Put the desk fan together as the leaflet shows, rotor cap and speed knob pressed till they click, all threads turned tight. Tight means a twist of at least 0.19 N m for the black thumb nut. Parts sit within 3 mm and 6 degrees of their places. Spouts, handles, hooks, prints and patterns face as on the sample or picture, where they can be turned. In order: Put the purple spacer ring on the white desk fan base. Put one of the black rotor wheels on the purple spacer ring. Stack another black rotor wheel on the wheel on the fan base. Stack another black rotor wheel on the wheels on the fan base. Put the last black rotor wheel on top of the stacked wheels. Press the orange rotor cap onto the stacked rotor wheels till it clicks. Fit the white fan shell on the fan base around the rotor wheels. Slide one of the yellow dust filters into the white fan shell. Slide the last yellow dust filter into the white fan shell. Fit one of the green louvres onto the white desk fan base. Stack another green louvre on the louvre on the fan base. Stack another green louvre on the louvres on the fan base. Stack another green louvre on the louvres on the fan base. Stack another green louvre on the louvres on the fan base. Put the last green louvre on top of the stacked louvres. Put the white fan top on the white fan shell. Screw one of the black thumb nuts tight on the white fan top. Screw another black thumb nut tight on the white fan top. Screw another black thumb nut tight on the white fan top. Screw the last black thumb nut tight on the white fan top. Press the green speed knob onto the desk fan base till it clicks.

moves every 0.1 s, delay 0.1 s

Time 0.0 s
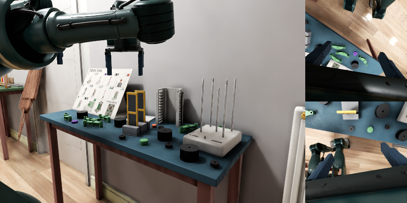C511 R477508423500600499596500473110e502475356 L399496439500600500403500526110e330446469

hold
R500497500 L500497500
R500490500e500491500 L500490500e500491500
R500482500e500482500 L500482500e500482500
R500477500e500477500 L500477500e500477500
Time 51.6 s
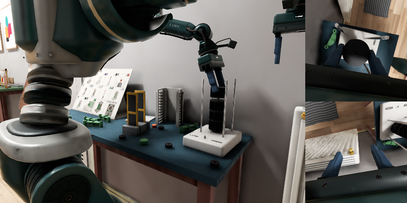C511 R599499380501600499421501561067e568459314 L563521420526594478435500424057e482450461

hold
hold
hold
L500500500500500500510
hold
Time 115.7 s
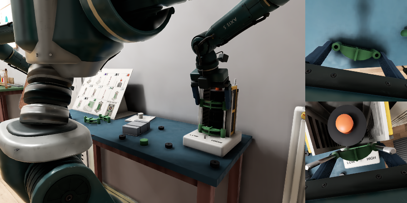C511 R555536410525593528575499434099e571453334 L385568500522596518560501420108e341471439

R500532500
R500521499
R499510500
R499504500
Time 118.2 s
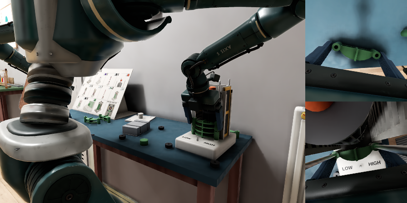C511 R547550405526592529575499434099e572465335 L385568500522596518560501420108e341471439

R500500500500500500500
hold
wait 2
R499500499500500500509 L500500500500500500488
R497500497499500501500
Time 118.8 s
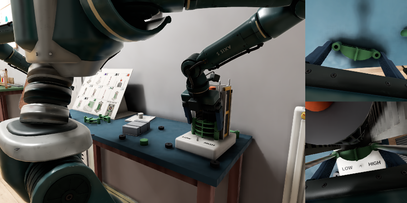C511 R547550405526592529575499434099e572465335 L385568500522596518560501420108e341471439

R496501496
hold
R500500499
hold
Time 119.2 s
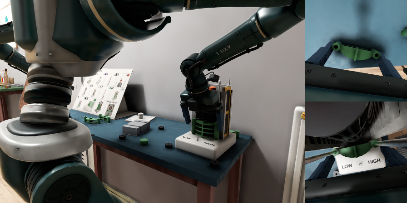C511 R546551404526593528575499434108e572465335 L385568500522596518560501420099e341471439

hold
R500488500 L504488500
R500474500 L510475499
R501458500 L527468497499499500500
R500447501 L545468497e502499510
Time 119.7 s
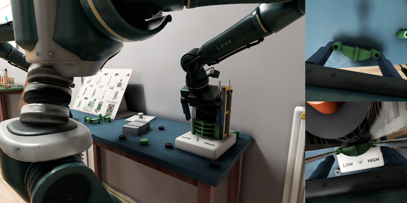C511 R546545404526593528575499434108e572462333 L387563500522596518560501420099e340469438

R500441501 L556471497500499500500e505504520
R501442500 L559475497e509506530
R503443499 L560478496500498500500e515505541
R507446496 L561480497e521503549
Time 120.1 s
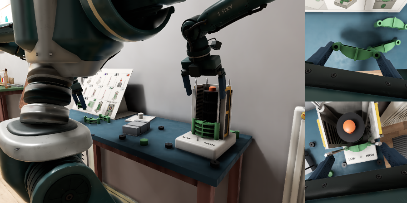C511 R546521404526592528575499434108e570450327 L409551499522596518562501421099e342469446

R523459487499500501500 L561481496500498500500e527501553
R539473478498500502500 L561481495500498499500
R547485471495500504500 L561481494500498499500
R548491469492500507500e489508470 L560482493499498500500
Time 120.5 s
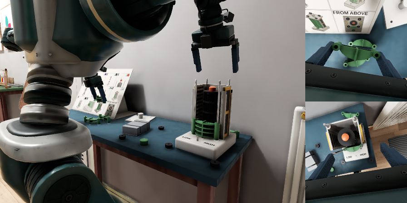C511 R556503399524593527575500434108e565447313 L435542498521596519564501423099e354470468

R548494468488500510500e493504482 L560483490499498500500
R547496468487500511500 L560482487500498499500
R547497467487500511500 L559481482500498499500
R546498468488500510500 L558480479500498500500e568480528
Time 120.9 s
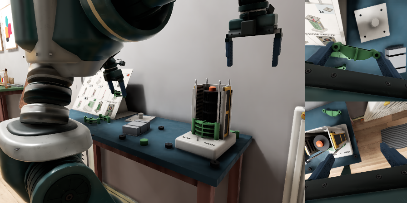C511 R576500385511599512575500434108e562450304 L461534495521596520566501425099e377463490

R534499476491500507500 L555481475500498500500e568479520
R522499485495500504500 L553481472500498500500e568481512
R511499493 L551481468500498499500e566485505
R504500498499500499500 L549480464500498499500e564485499
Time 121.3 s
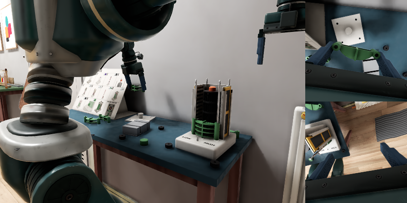C511 R591499375499600499575501434108e563450306 L485526485520596521569501427099e406455499

L546481460500498500500e564485493
L544481457500498500500e562486487
L541481454e558487482
L539481452500498499500e556487477
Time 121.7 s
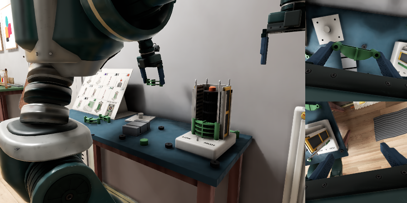C511 R592499374500600499575499434108e563450306 L506517468520596522571501430099e434449497

L536481451e552487473
L534482449499498500500
L533484448
L534485448500499500500
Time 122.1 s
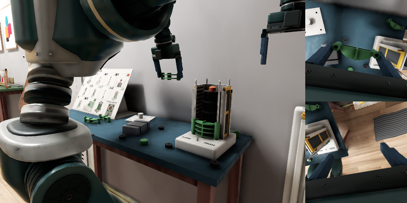C511 R592499374500600499575499434108e563450306 L522509447519596522573501432099e457444485

L534485448500499499500
L533487447500499499500
L533491446500499499500
L532496449500499500500
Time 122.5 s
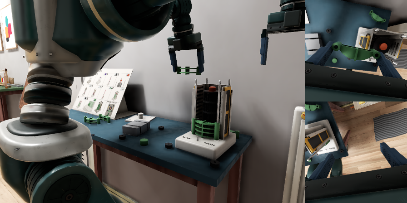C511 R592499374500600499575499434108e563450306 L537503425519596522575501433099e476442467

L524504464
L513510479
R499499501 L505508492
L502503499500500499500
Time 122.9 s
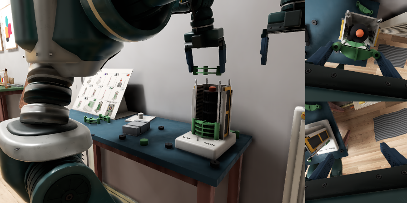C511 R592499374500600499575499434108e563450306 L547504408518596522575501434099e486444450

hold
L500500500
hold
L499502500
L499504499500499500500
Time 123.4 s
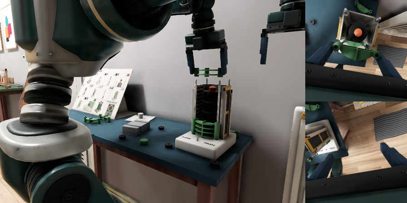C511 R592499374500600499575499434108e563450306 L547505408519596522575500434099e486444450

L500505499
L500505499
L500506500
L500506500
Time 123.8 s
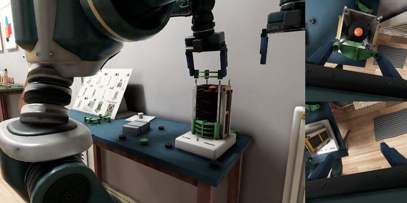C511 R592499374500600499575499434108e563450306 L547506407519596523576500435099e486445450

L500505500
L500503500
hold
hold
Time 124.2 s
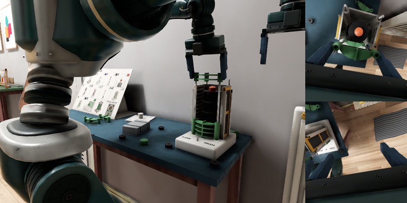C511 R592499374500600499575499434108e563450306 L547509407519596523576500435099e487446450

L500501500
L500509500
L500519500
L500529500
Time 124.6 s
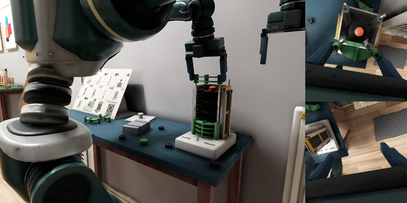C511 R592499374500600499575499434108e563450306 L547511408519596523576501435099e487447450

L500536500
L500539500
L500539500
L500539500
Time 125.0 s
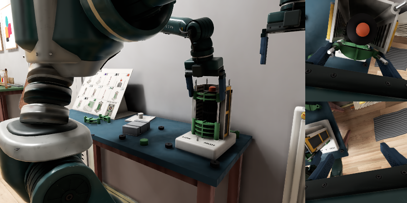C511 R592499374500600499575499434108e563450306 L548527408519596523576501435099e488454449

L499539500
L499529500
L500517500
L500507500
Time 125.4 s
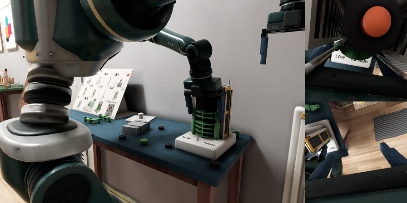C511 R592499374500600499575499434108e563450306 L547541408519595523576501435099e490463448

hold
hold
hold
L500500500500500500510
L500500500500500500509
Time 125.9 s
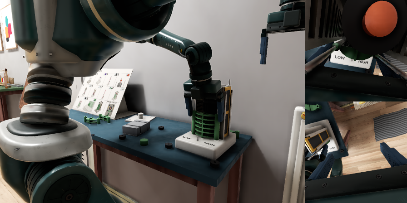C511 R592499374500600499575499434108e563450306 L547542408519595523576501435099e490464447

hold
hold
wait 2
L492494492
L482487485500500501500
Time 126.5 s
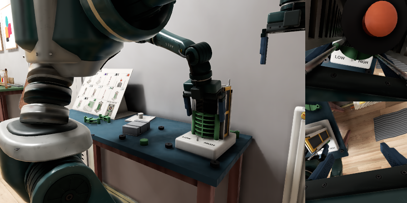C511 R592499374500600499575499434108e563450306 L547542408519595523576501435108e490464447

R500500500 L467481489500499501500
L456480502499497501500
L453487521498496502500
L455496537498495503500
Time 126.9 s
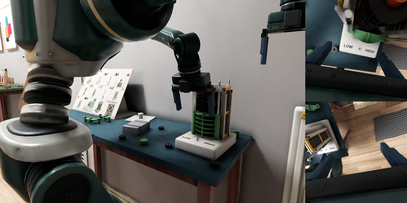C511 R592499374500600499575499434108e563450306 L535535404518596523577501436108e488458452

L458503547497494503500
L460508550497494503500
L462510550497494503500e462497545
L462511550497494503500e458497542
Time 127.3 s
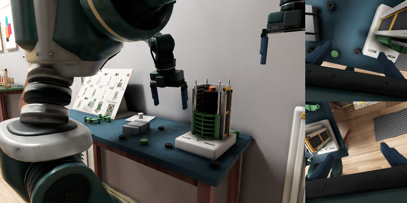C511 R592499374500600499575499434108e563450306 L517535422513597520582501442108e476455472

L461510547497494502500
L457511544497494502500
L454511542497494503500
L453511539497494503500e443502527
